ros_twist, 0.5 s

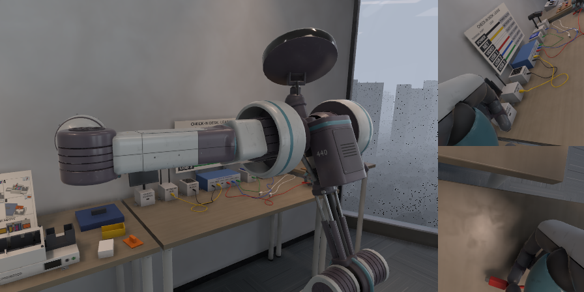R 612 -732 828, 26 76 -60, -42 -47 -77, 0, tips 24 46 134, 28 65 136, 9 56 78. L 595 492 1086, 14 -10 -98, -60 78 -17, 9, tips 24 -38 133, 26 -80 135, 9 -54 93. Base. Camera -566 791 1425, 81 -55 -18, -56 -83 0

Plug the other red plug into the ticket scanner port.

right_twist: {linear: {x: 0.000, y: 0.000, z: -0.001}, angular: {x: 0.00, y: 0.00, z: 0.00}}
right_gripper: {position: 0.000}
right_thumb: {thumb_x: -0.002, thumb_y: -0.012, thumb_z: 0.007}
right_index: {index_x: -0.002, index_y: 0.010, index_z: 0.008}
right_middle: {middle_x: 0.000, middle_y: 0.000, middle_z: 0.000}
left_twist: {linear: {x: 0.000, y: 0.000, z: 0.000}, angular: {x: 0.00, y: 0.00, z: 0.00}}
left_gripper: {position: 0.009}
left_thumb: {thumb_x: 0.000, thumb_y: 0.000, thumb_z: 0.000}
left_index: {index_x: 0.000, index_y: 0.000, index_z: 0.000}
left_middle: {middle_x: 0.000, middle_y: 0.000, middle_z: 0.000}
cmd_vel: {linear: {x: 0.000, y: 0.000}, angular: {z: 0.000}}
